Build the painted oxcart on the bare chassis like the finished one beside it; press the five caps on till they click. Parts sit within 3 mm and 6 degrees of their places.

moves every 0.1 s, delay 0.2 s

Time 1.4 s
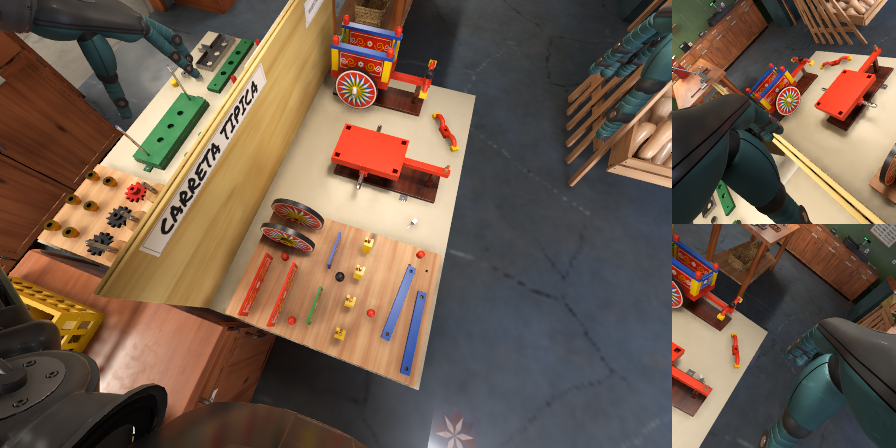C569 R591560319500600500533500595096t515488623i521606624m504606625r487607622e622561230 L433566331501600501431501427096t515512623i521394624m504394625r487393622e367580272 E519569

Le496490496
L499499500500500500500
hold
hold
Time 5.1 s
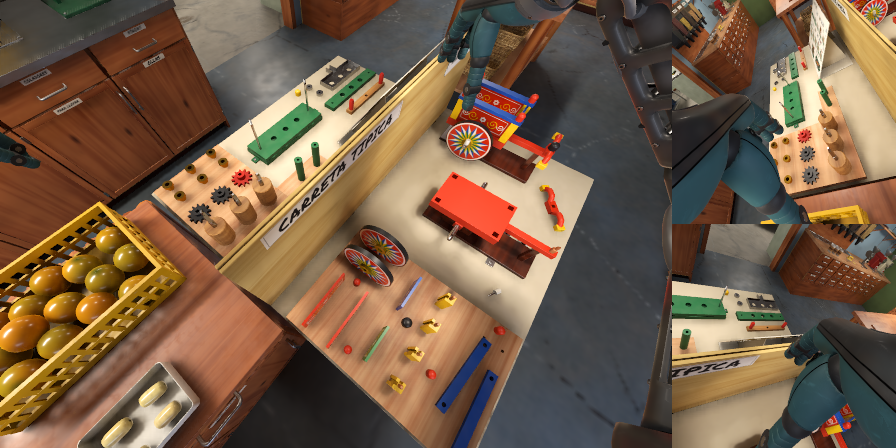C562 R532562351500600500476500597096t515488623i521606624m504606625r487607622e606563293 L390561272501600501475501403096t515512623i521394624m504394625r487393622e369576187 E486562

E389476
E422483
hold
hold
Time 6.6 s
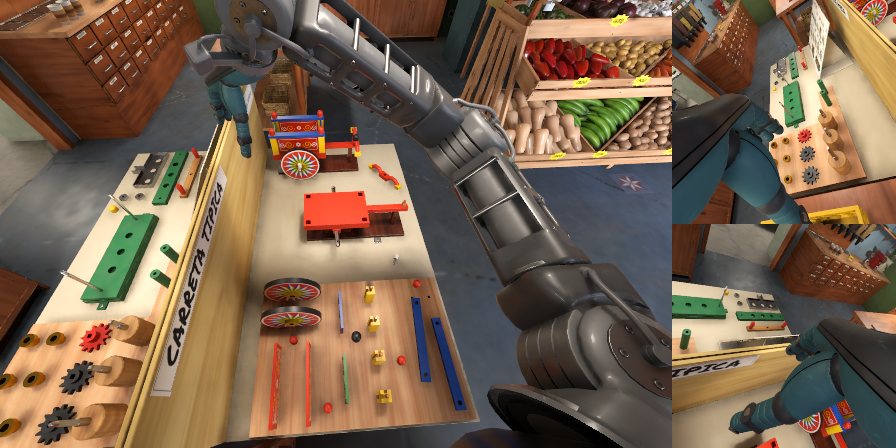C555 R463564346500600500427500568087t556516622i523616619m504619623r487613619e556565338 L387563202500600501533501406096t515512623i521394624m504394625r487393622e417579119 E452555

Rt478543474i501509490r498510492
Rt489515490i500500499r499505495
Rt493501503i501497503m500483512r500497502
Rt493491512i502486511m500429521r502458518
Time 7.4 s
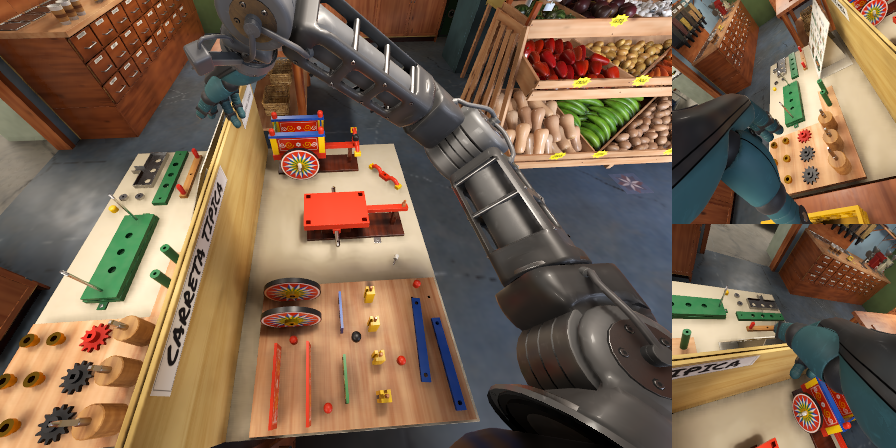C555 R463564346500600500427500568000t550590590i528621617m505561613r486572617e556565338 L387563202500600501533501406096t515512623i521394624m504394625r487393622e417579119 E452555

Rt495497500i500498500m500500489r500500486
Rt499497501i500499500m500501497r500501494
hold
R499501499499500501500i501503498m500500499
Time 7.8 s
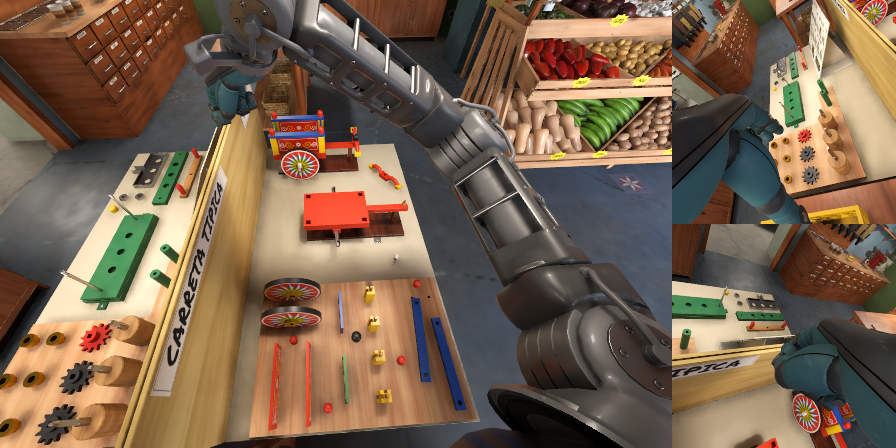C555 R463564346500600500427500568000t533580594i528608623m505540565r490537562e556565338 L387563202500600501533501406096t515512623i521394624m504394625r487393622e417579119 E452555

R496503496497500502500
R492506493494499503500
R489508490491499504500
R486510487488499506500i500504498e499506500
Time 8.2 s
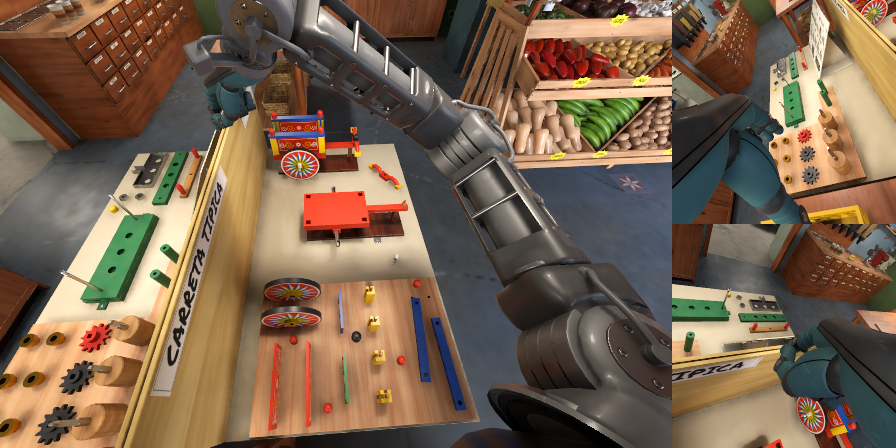C555 R461565345498600497426501568000t533578595i528606624m505540564r491537559e556566338 L387563202500600501533501406096t515512623i521394624m504394625r487393622e417579119 E452555

R484511483485499507500e500507500
R482512480482500508500e499510500
R480511477478501509500e500512500
R479509474474501510500e498516499
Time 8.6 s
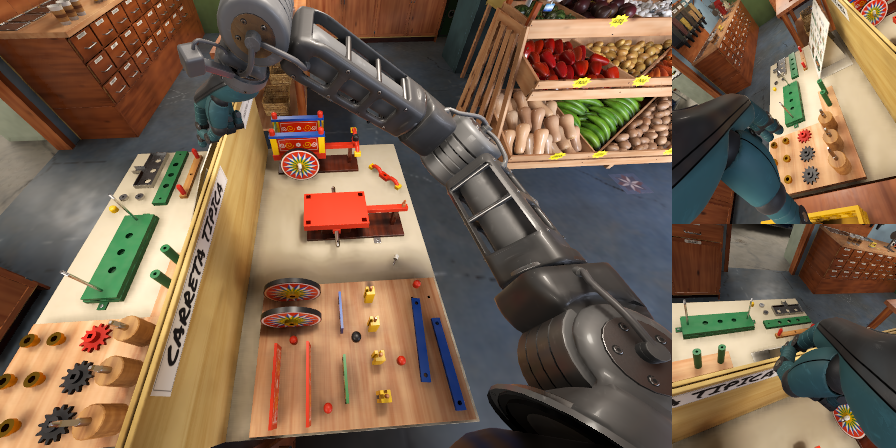C555 R455569338490597478425507566000t533578595i528606624m505540564r491537559e555569338 L387563202500600501533501406096t515512623i521394624m504394625r487393622e417579119 E452555

R478507472471502510500e499517499
R478504471467504510500e498519498
R479501473463506510500e500520498
R479495475459507509500e500521497
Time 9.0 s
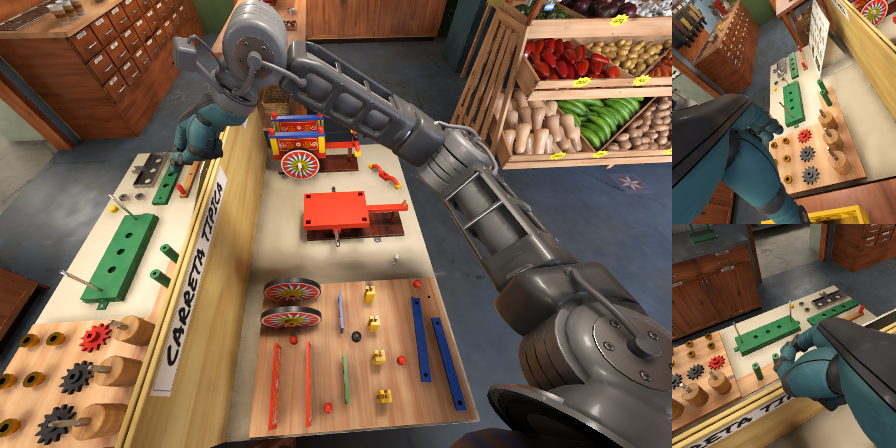C555 R445572325475578442425522562000t533578595i528606624m505540564r491537559e554574338 L387563202500600501533501406096t515512623i521394624m504394625r487393622e417578119 E452555

R480491481455508508500e499524496
R480487488451509506500e500525495
R482486498447511504500e502524495
R483485510444512502500e503527493
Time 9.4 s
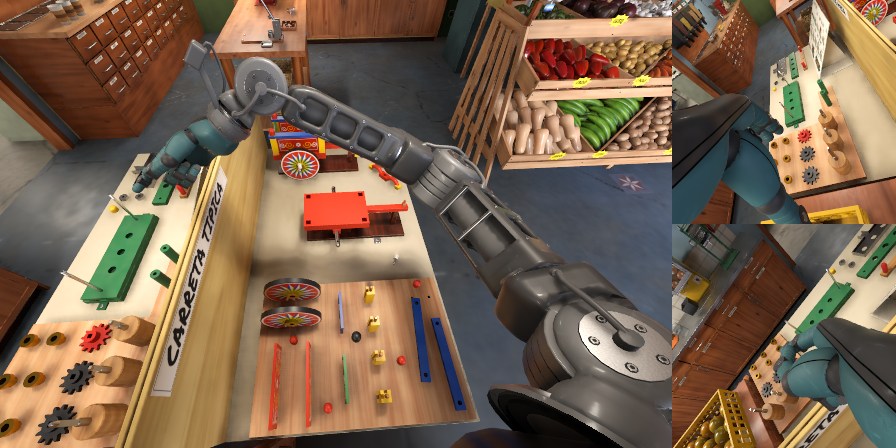C555 R434566313458516411427552544000t533578595i528606624m505540564r491537559e554586336 L387563202500600501533501405096t515512623i521394624m504394625r487393622e417579119 E452555

R485488523441513501500e504527492
R487492535438513499500e505526492
R492495545437512499500e506524492
R497495550439511499500e506519493
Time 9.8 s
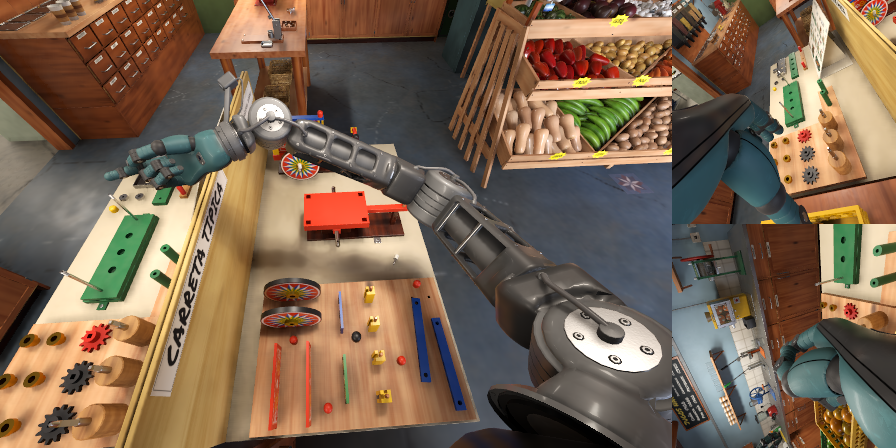C555 R427559321444452432430571507000t533578595i528606624m505540564r491537559e554595334 L387563202500600501533501406096t515512623i521394624m504394625r487393622e417579119 E452555

R502489551442508500500e506512495
R507481546445505502500e506504499
R511472540449503504500e506497502
R513468534452500505500e505493504
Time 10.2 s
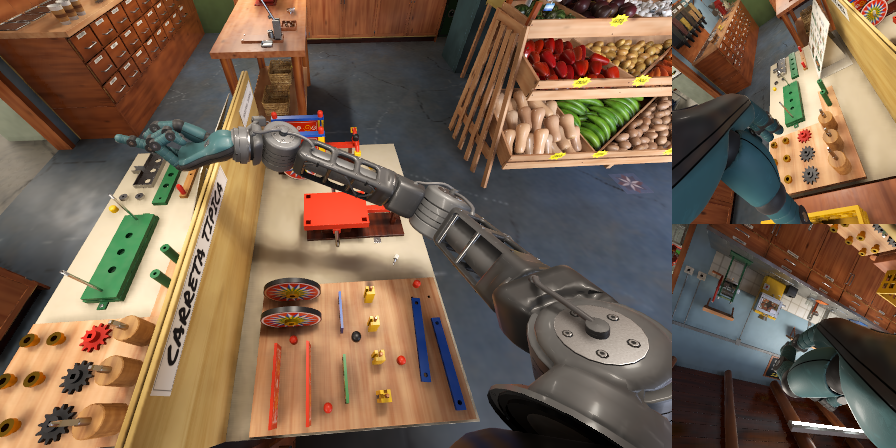C555 R427552347439421511428549452000t533578595i528606624m505540564r491537559e558603331 L387563202500600501533501406096t515512623i521394624m504394625r487393622e417578119 E452555

R514470529453498505500e505490505
R513477524453496504500
R513485523454496502500
R515498527454498500500
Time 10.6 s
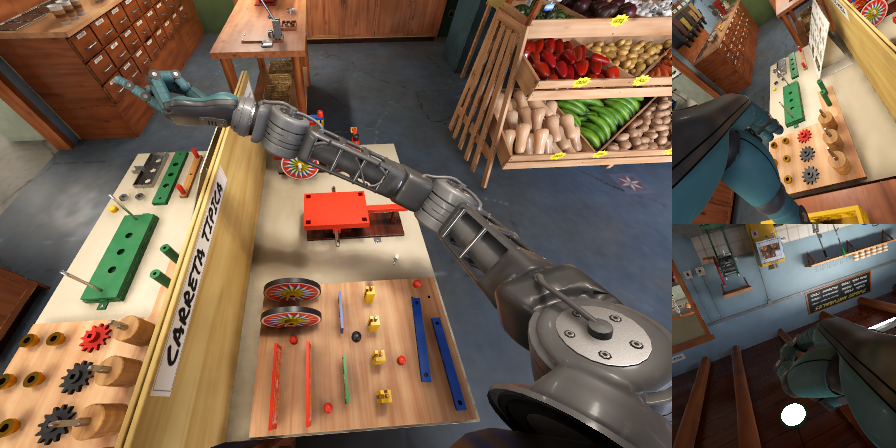C555 R432541361443440556427507432000t533578595i528606624m505540564r491537559e559600332 L387563202500600501533501406096t515512623i521394624m504394625r487393622e417578119 E452555

R521513537455502498500e514494503
R531532551455507494500e519499501
R542550559458512489500e524503499
R553563560462515485500e527505497
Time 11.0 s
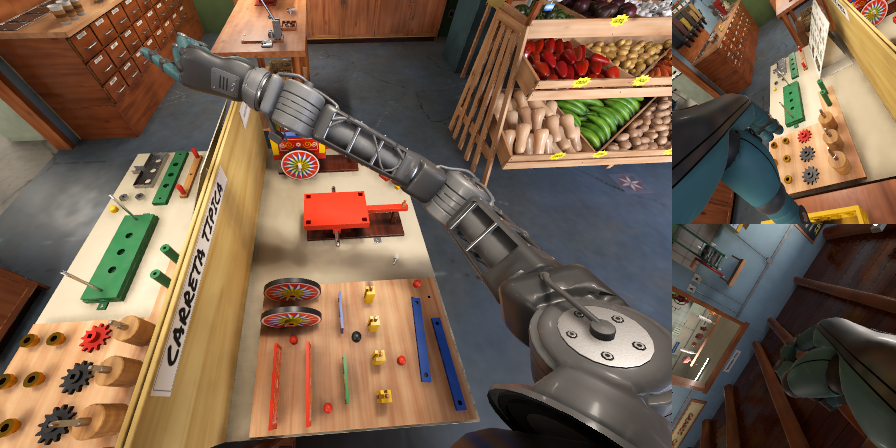C555 R440545377443490582426462444000t533578595i528606624m505540564r491537559e564596334 L387563202500600501533501406096t515512623i521394624m504394625r487393622e417578119 E452555

R562569556465516482500e529504496
R569571547467515481500e529501496
R575569538470514480500e531501494
R579565529472512479500e529499494
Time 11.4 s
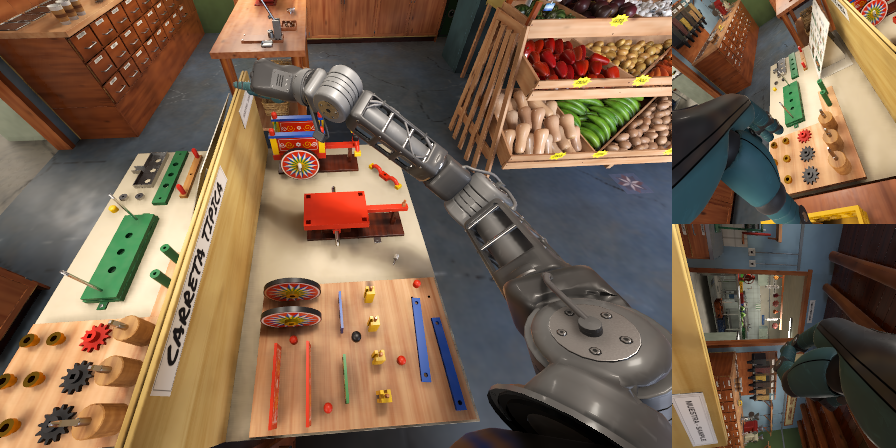C555 R469579404471554579407463490000t533578595i528606624m505540564r491537559e579598333 L387563202500600501533501406096t515512623i521394624m504394625r487393622e417578119 E452555

R580558519474510480500e527497494
R579549510476508482500e526496494
R575540502477506483500e524494494
R569531495478504485500e521492495
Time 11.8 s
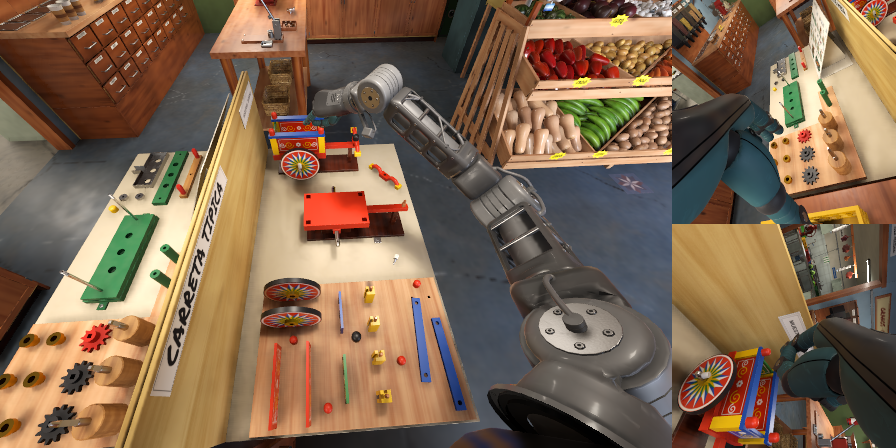C555 R501603412498582557401489512000t533578595i528606624m505540564r491537559e588597330 L387563202500600501533501406096t515512623i521394624m504394625r487393622e417579119 E452555

R563522491480503487500e519491495
R557516488481502489500e516492495
R550510486483501491500e514492496
R543505485485500493500e513491497
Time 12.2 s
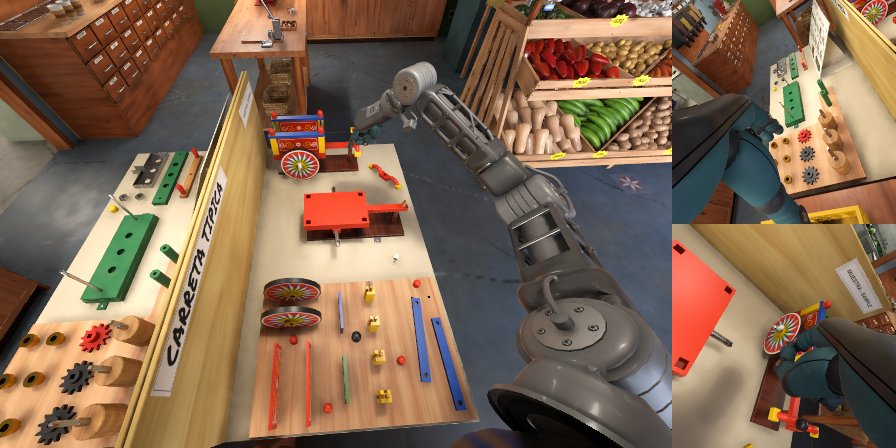C555 R534617407520595525403516517000t533578595i528606624m505540564r491537559e600593327 L387563202500600501533501406096t515512623i521394624m504394625r487393622e417579119 E452555

R537502486487499494500e510492498
R531499487488499495500
R525498488490499496500
R521497490492499497500
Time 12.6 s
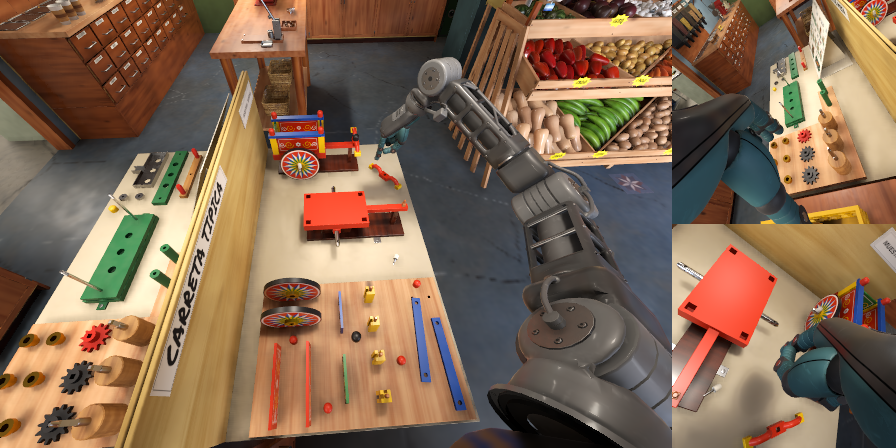C555 R549618401528596508404527512000t533578595i528606624m505540564r491537559e605591326 L387563202500600501533501406096t515512623i521394624m504394625r487393622e417578119 E452555

R516498492494499498500
R511498495496499498500
R506498497497499499500
hold
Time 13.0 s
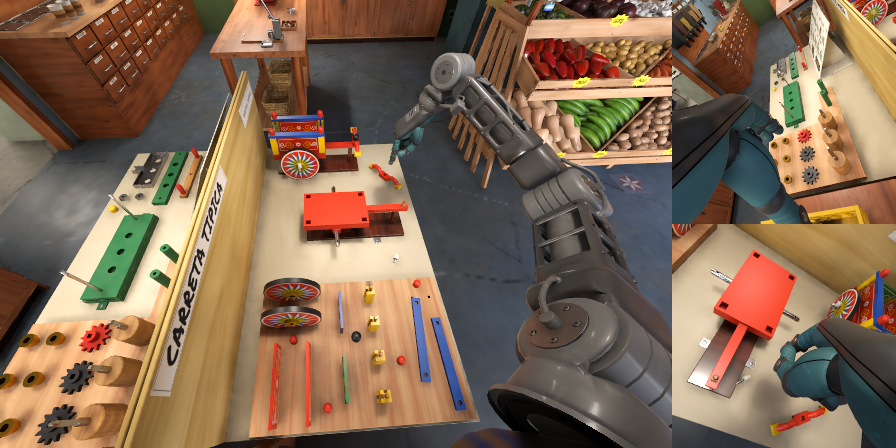C555 R558617396532595498406532507000t533578595i528606624m505540564r491537559e608587325 L387563202500600501533501406096t515512623i521394624m504394625r487393622e417578119 E452555

hold
hold
R500514500
R500530500
R500545499
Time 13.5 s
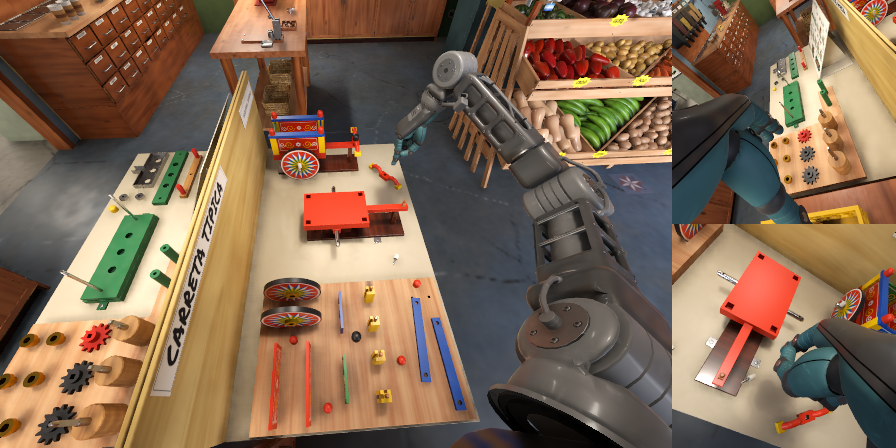C555 R559617396532595497406532506000t533578595i528606624m505540564r491537559e608588325 L387563202500600501533501406096t515512623i521394624m504394625r487393622e417578119 E452555

R500552500
R500557500500501500500
R500559500
R500558500
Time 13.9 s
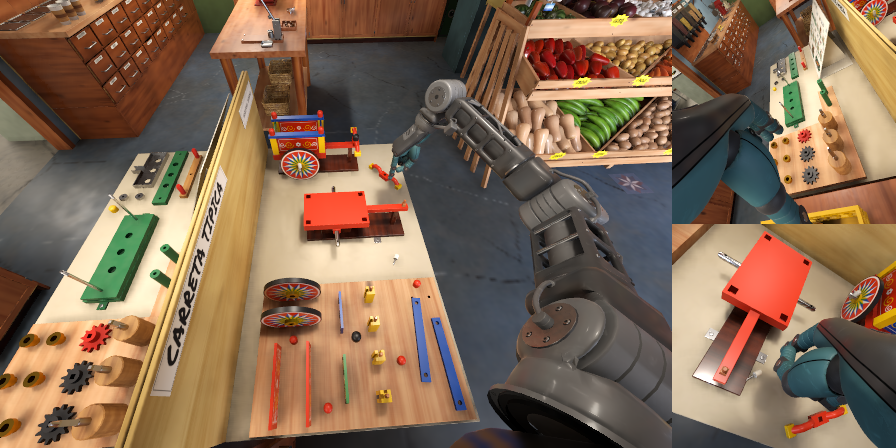C555 R559637396532595496406532506000t533578595i528606624m505540564r491537559e608596322 L387563202500600501533501406096t515512623i521394624m504394625r487393622e417578119 E452555

R499553500
R499542500
R500529500
R500515500
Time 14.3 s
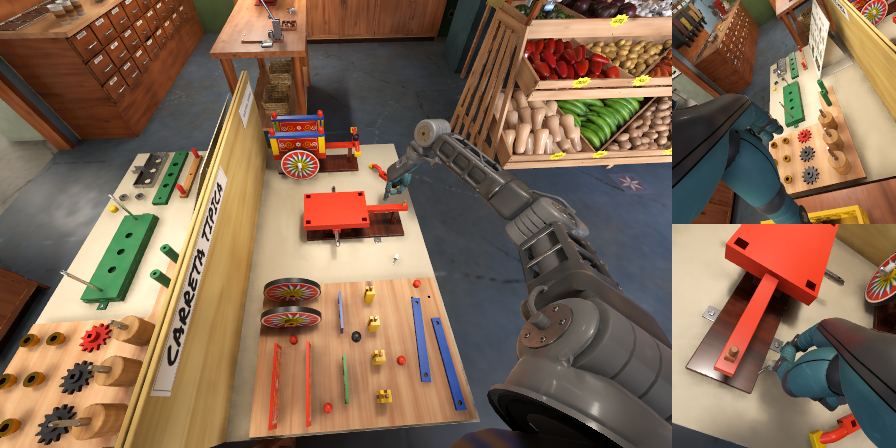C555 R559659396532595496406532507000t533578595i528606624m505540564r491537559e606603320 L387563202500600501533501406096t515512623i521394624m504394625r487393622e417578119 E452555

hold
hold
hold
R498504500
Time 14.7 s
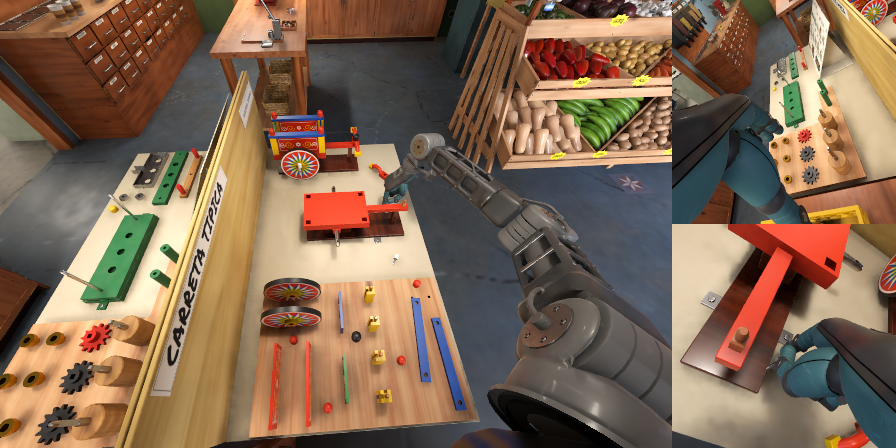C555 R559667396532595496406532507000t533578595i528606624m505540564r491537559e604606319 L387563202500600501533501406096t515512623i521394624m504394625r487393622e417578119 E452555

R495507500
R494508500
R495506501
R497504501
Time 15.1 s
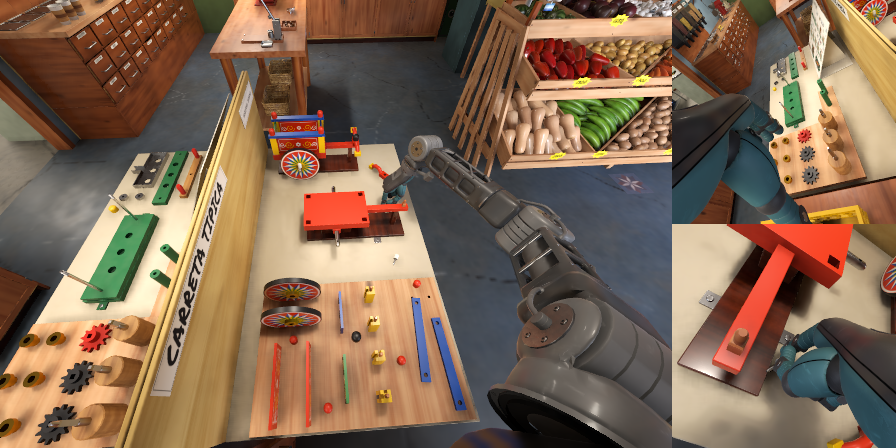C555 R557669396532595496406532507000t533578595i528606624m505540564r491537559e603608319 L387563202500600501533501406096t515512623i521394624m504394625r487393622e417578119 E452555

hold
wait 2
R500501500
R500503500
R501505499
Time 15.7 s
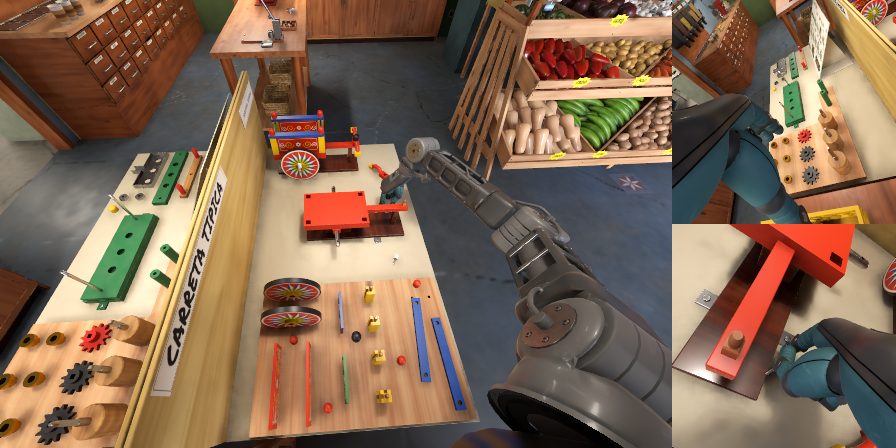C555 R556670396532595496406532507000t533578595i528606624m505540564r491537559e602608320 L387563202500600501533501406096t515512623i521394624m504394625r487393622e417578119 E452555

R501506499
R501506500
R502504501
R504502502
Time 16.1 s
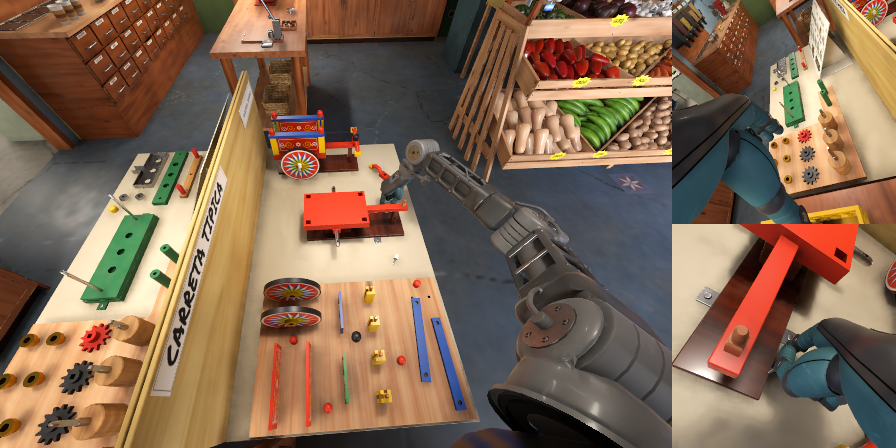C555 R557672396532595496406532507000t533578595i528606624m505540564r491537559e601609319 L387563202500600501533501406096t515512623i521394624m504394625r487393622e417578119 E452555

R505501502
R505501502
R505500503
R504500504
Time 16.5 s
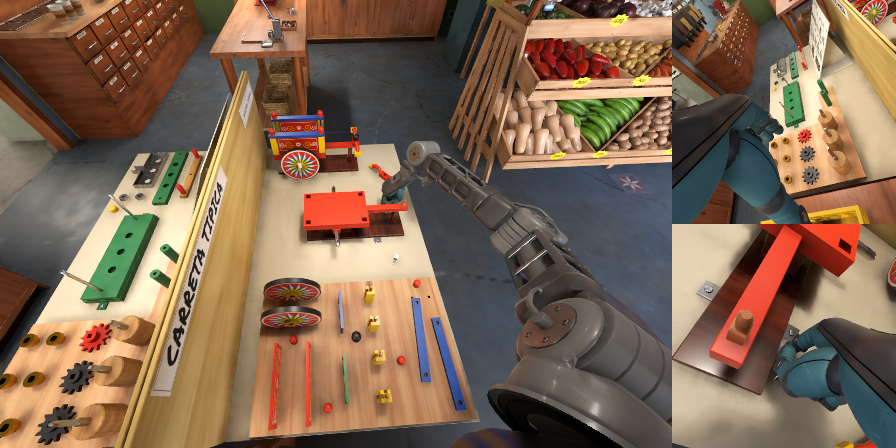C555 R558673396532595496406532507000t533578595i528606624m505540564r491537559e601609319 L387563202500600501533501406096t515512623i521394624m504394625r487393622e417578119 E452555

R503500505
R503500505
R503500505
R503500505
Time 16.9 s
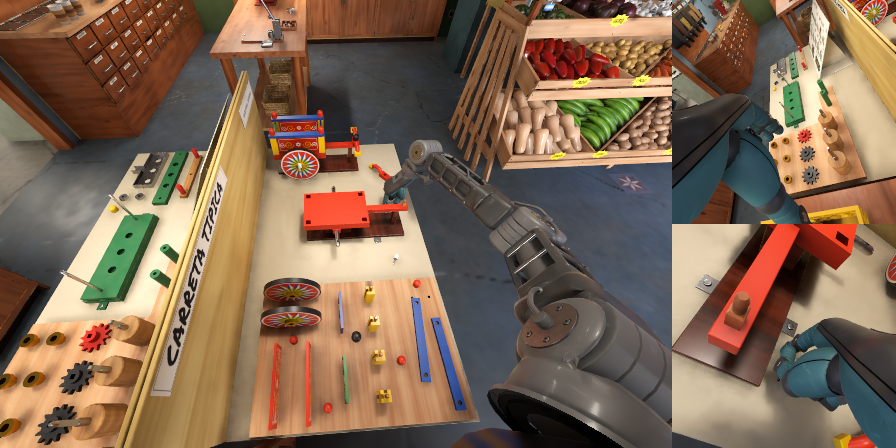C555 R560673398532595496406532507000t533578595i528606624m505540564r491537559e600609320 L387563202500600501533501406096t515512623i521394624m504394625r487393622e417578119 E452555

R503500505
R503500504
R503500505
R503500505
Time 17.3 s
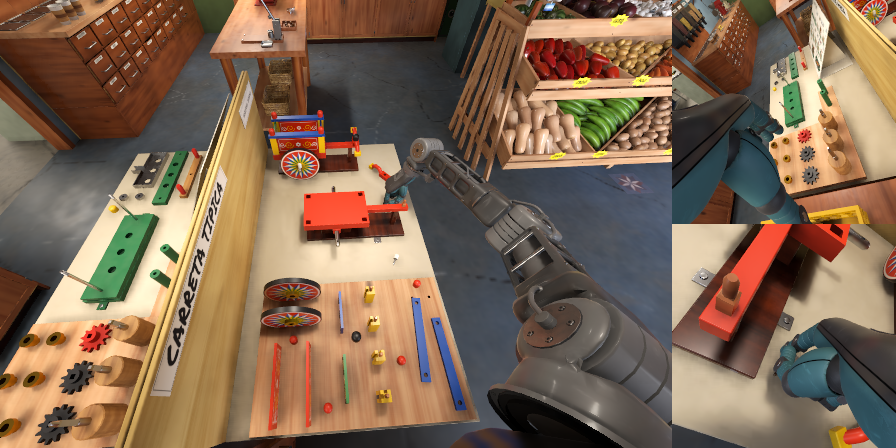C555 R562673400532595496406532507000t533578595i528606624m505540564r491537559e598608321 L387563202500600501533501406096t515512623i521394624m504394625r487393622e417578119 E452555

R502500505
R502499504
R501497503
R500495502
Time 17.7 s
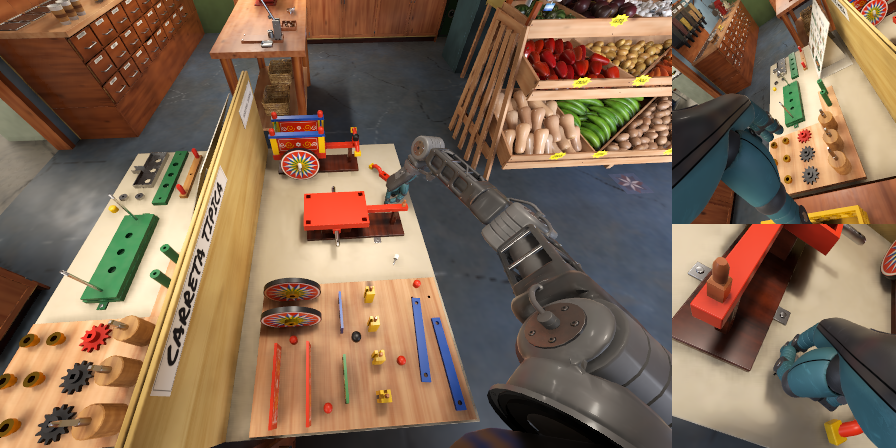C555 R563673402532595496406532507000t533578595i528606624m505540564r491537559e596608322 L387563202500600501533501406096t515512623i521394624m504394625r487393622e417578119 E452555

R499494501
R499494501
R500496501
R500498500
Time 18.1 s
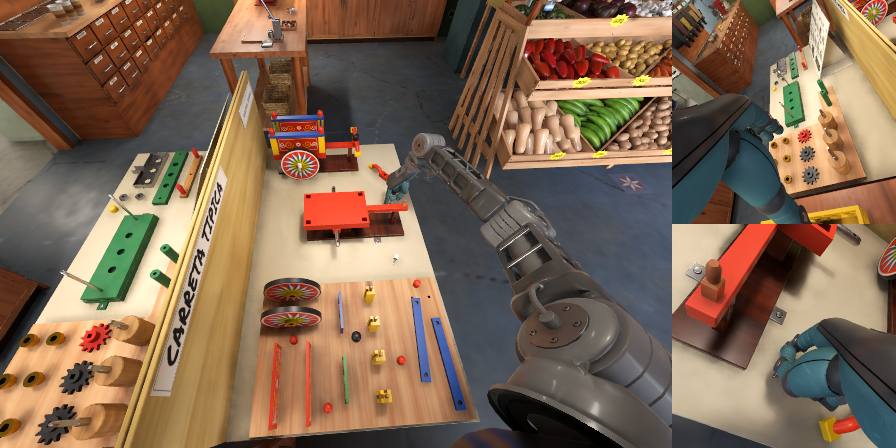C555 R563671403532595496406532507000t533578595i528606624m505540564r491537559e596607323 L387563202500600501533501406096t515512623i521394624m504394625r487393622e417578119 E452555

hold
hold
R500498501
R500489503
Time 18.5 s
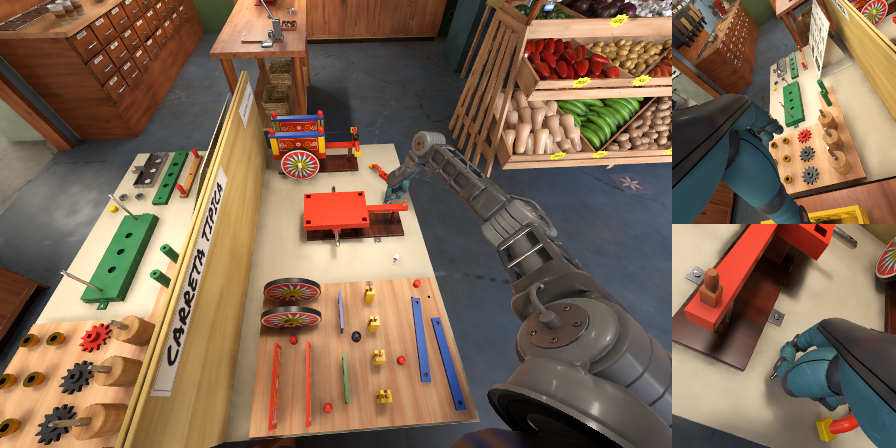C555 R562670403532595496406532507000t533578595i528606624m505540564r491537559e597607323 L387563202500600501533501406096t515512623i521394624m504394625r487393622e417578119 E452555

R500480504
R500477505
R499480504
R499488502
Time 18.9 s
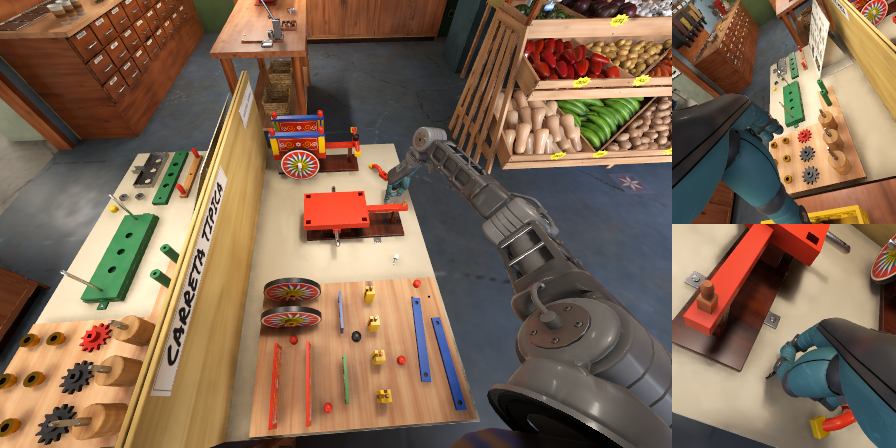C555 R563665404532595496406532507000t533578595i528606624m505540564r491537559e597604324 L387563202500600501533501406096t515512623i521394624m504394625r487393622e417578119 E452555

hold
hold
hold
hold
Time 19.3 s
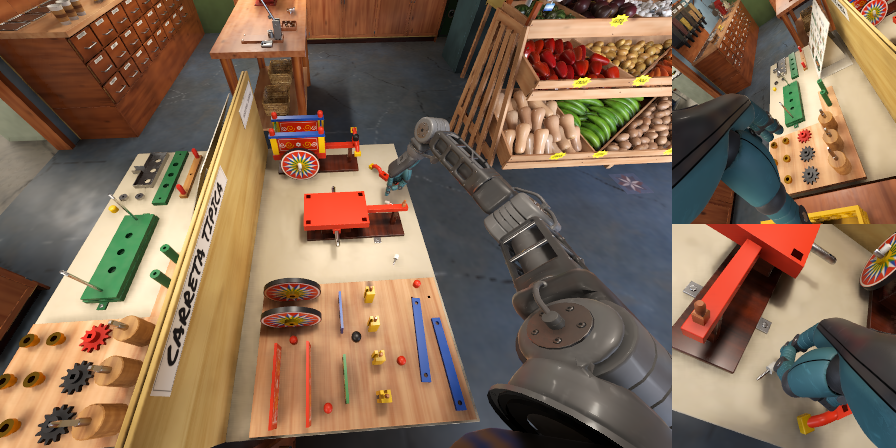C555 R562660405532595496406532507000t533578595i528606624m505540564r491537559e597603325 L387563202500600501533501406096t515512623i521394624m504394625r487393622e417578119 E452555

R500496500e500495500 L500496500e500497501
R500490500e500489500 L500490500e500491501
R500483501e500482500 L500483500e500483500
R500478500e501479500 L500478500e500478500
R500473500e502477500 L500473500e499474501
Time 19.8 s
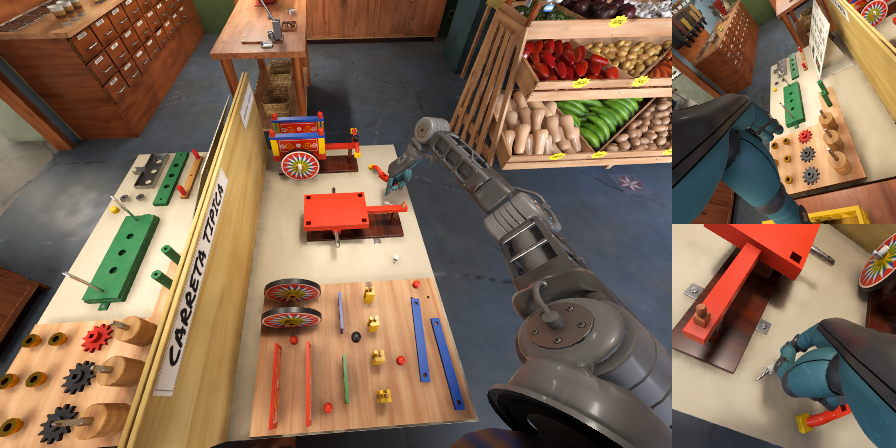C555 R562660405532595496406532507000t533578595i528606624m505540564r491537559e597602325 L387563201500600501533501406096t515512623i521394624m504394625r487393622e417578119 E452555

R500475500e501478500 L500474501e499475501
R500478500e500479500 L500478500e500478500
R500480500e500479500 L500480500e500480500
R500481500e500480500 L500481500e500480500
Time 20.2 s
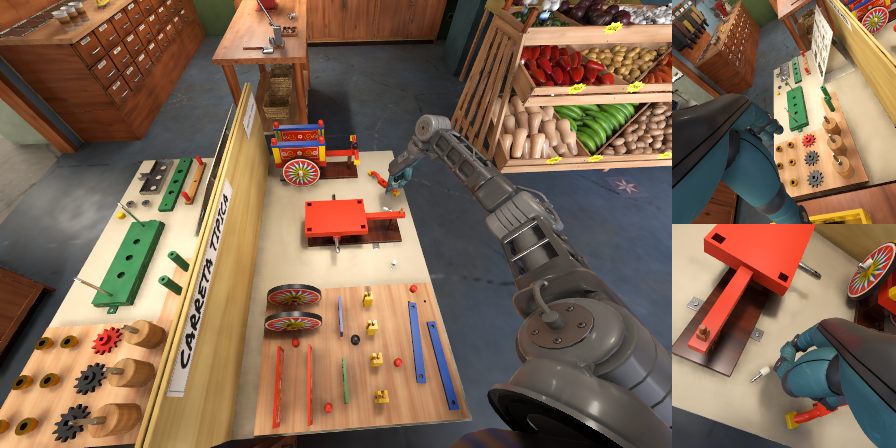C555 R562659405532595496406532507000t533578595i528606624m505540564r491537559e597601325 L387561202500600501533501406096t515512623i521394624m504394625r487393622e416576119 E452555

R500481500e500481500 L500480500e500480500
R500481499e500481500 L500481500e500481500
R500480500e500480500 L500480500e500480500
R500481500e499480500 L500481501e500480500
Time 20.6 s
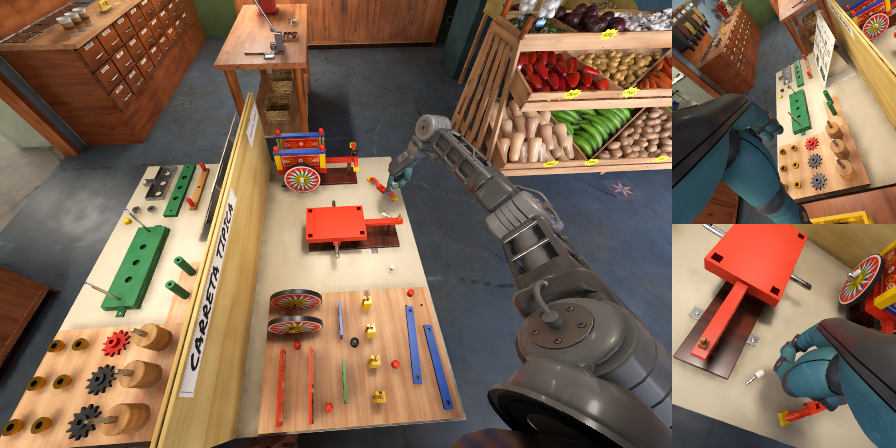C555 R562659405532595496406532507000t533578595i528606624m505540564r491537559e598601325 L387561201500600501533501406096t515512623i521394624m504394625r487393622e416576119 E452555

R500481500e499480500 L500480500e500480500
R500483500e499480500 L500483500e501482499
R500488500e499484500 L500489500e501488499
hold
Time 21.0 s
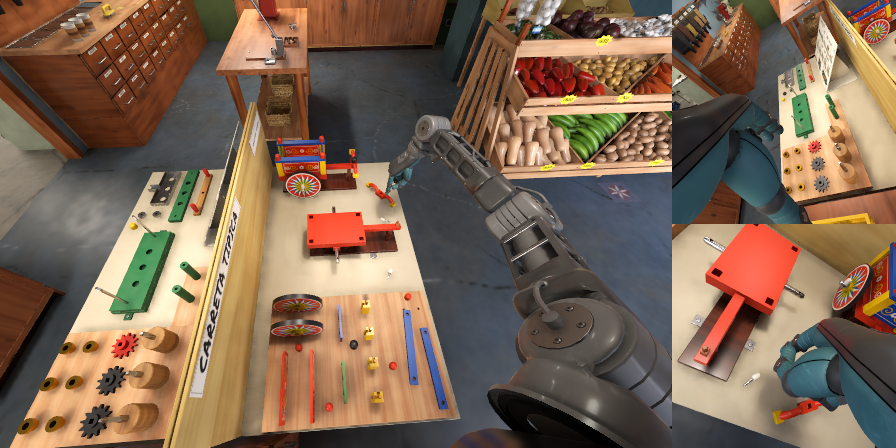C555 R562659405532595496406532507000t533578595i528606624m505540564r491537559e597602325 L387562201500600501533501406096t515512623i521394624m504394625r487393622e416577119 E452555

hold
hold
hold
hold
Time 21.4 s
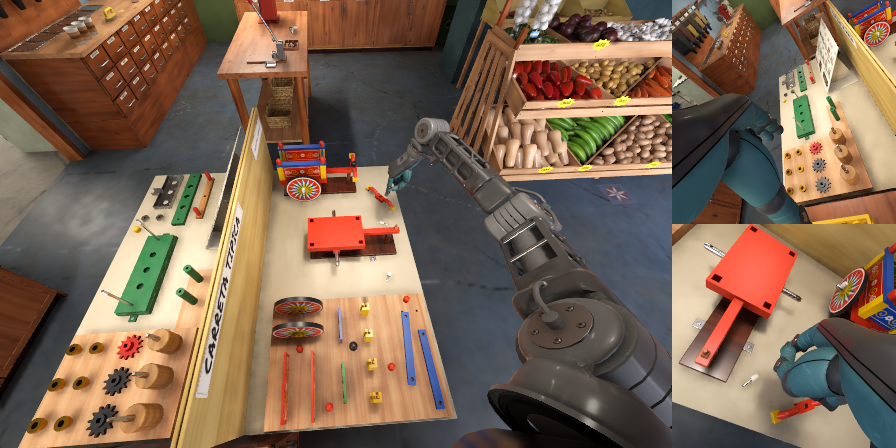C555 R562661405532595496406532507000t533578595i528606624m505540564r491537559e597603325 L387564202500600501533501405096t515512623i521394624m504394625r487393622e417579119 E452555

B500500502
B500500512
B500500528
B500500545
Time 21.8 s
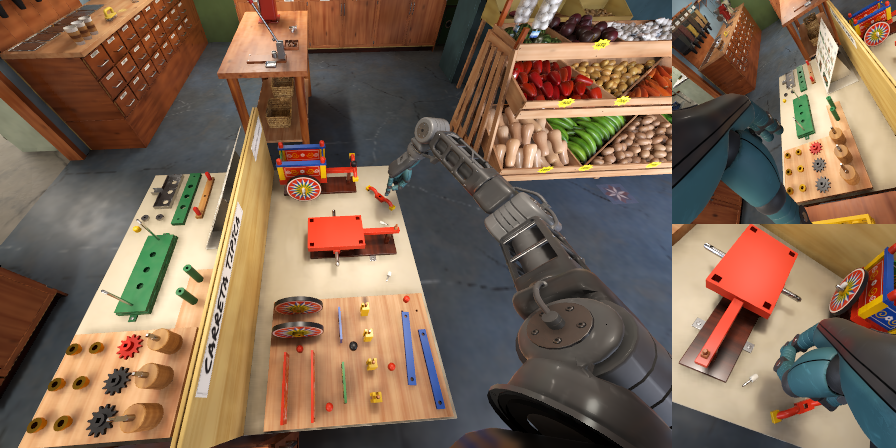C555 R563661405532595496406532507000t533578595i528606624m505540564r491537559e596603325 L387564202500600501533501406096t515512623i521394624m504394625r487393622e417579118 E452555

B500500557
B500500561
B500500556
B500500545
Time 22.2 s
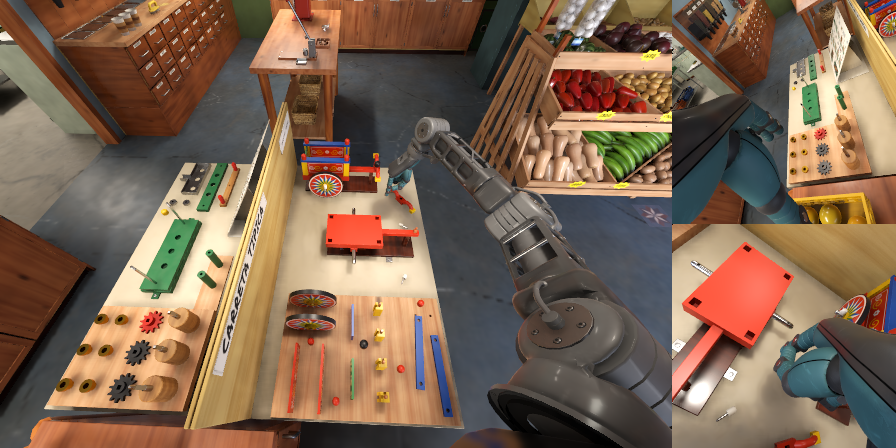C555 R562661405532595496406532507000t533578595i528606624m505540564r491537559e597603325 L387563202500600501533501406096t515512623i521394624m504394625r487393622e417579119 E452555

L500500500 B500500528
hold
hold
Ri501503498 B500500500
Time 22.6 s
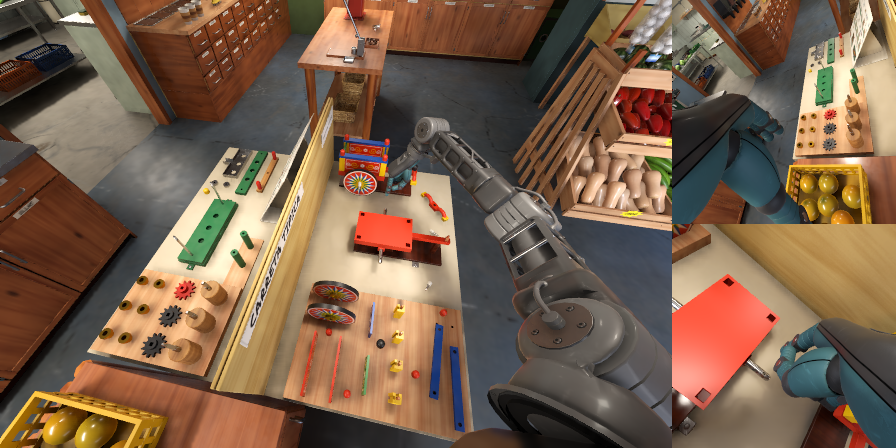C555 R562661405532595496406533507000t533578595i528606624m505540564r491537559e597603325 L387563202500600501533501406096t515512623i521394624m504394625r487393622e417579119 E452555

Rt500497504i500504498m500500502
Rt498479520i498503499m500498515r500498508
Rt493453530i495502499m500516546r499502534
Rt488431526i494500500m499544557r498530558
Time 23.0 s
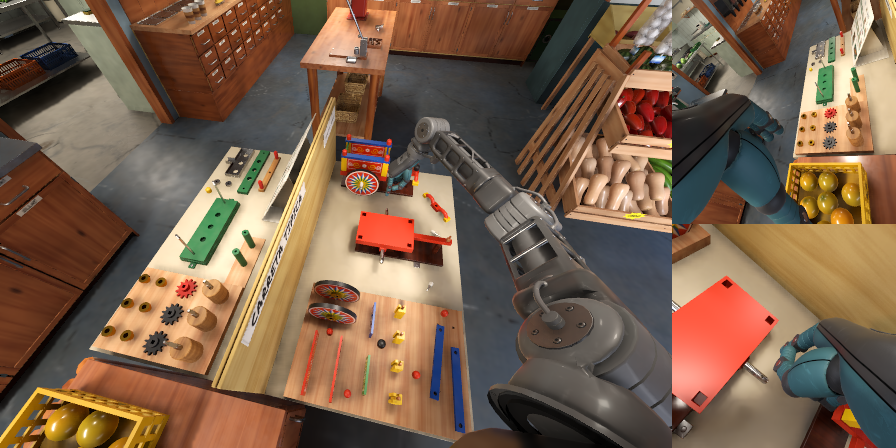C555 R562661405532595496406532507000t533576597i528605624m505540565r491537559e597603325 L387563202500600501533501406096t515512623i521394624m504394625r487393622e417579119 E452555

Rt487437512m499564543r497567553
Rt488453499m499552517r498566528
Rt493475496
Rt496487497m500511499r500516498
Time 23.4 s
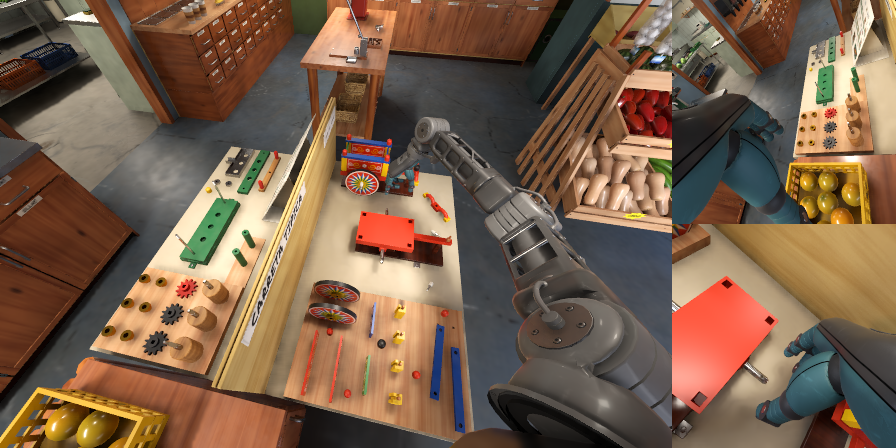C555 R562661405532595496406532507063t522514628i522607624m505577624r488562618e597603325 L387563202500600501533501406096t515512623i521394624m504394625r487393622e417579119 E452555

Rr500506499
Rt499503501i499498501m500498500r500499500
R496494495500498500500t500513501i499488501m500488500r500489500
R491486487500494501500t500512501m500488500r500489500
